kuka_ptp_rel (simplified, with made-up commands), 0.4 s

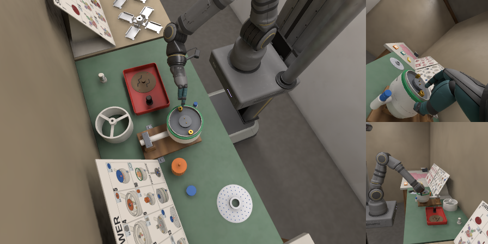R joints -16 12 -25 127 82 71 -134, 413 133 151, 14 46 -88, 26 84 48, 26, tips 13 13 104, 13 66 105, 5 37 62. Torso joints 500. Base. Camera 575 450 804, -19 -33 -92, -93 37 5

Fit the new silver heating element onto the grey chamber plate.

GRIP(51.7)
SET_thumb({thumb_x -0.1, thumb_y -16.8, thumb_z 0.6})
SET_index({index_x 4.5, index_y 16.5, index_z 1.3})
SET_middle({middle_x -1.0, middle_y 17.7, middle_z 32.9})
